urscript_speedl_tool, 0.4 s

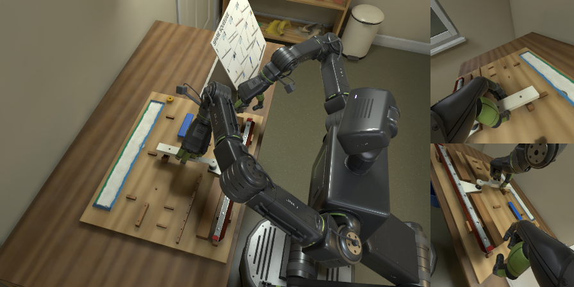R 147 877 817, 0 100 0, -95 0 -30, 18, tips 17 23 106, 17 70 107, 6 43 74, -10 40 66, -21 39 60. L -68 873 628, -30 95 8, 27 1 96, 23, tips 15 -27 124, 24 -65 126, 7 -65 125, -10 -43 56, -22 -42 51. Base. Camera 945, 3 79 61, 100 -4 0

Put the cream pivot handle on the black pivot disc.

speedl(in_tool([0.000, 0.000, 0.000, 0.00, 0.00, 0.00]), a=5) # right
rq_move(206) # right
set_thumb([0.000, 0.000, 0.000]) # right
set_index([0.000, 0.000, 0.000]) # right
set_middle([0.000, 0.000, 0.000]) # right
set_ring([0.000, 0.000, 0.000]) # right
set_little([0.000, 0.000, 0.000]) # right
speedl(in_tool([-0.010, 0.000, 0.031, 0.00, 0.00, 0.00]), a=5) # left
rq_move(234) # left
set_thumb([0.000, 0.000, 0.000]) # left
set_index([0.000, 0.000, 0.000]) # left
set_middle([0.000, 0.000, 0.000]) # left
set_ring([0.000, 0.000, 0.000]) # left
set_little([0.000, 0.000, 0.000]) # left
set_base([0.000, 0.000, 0.000])
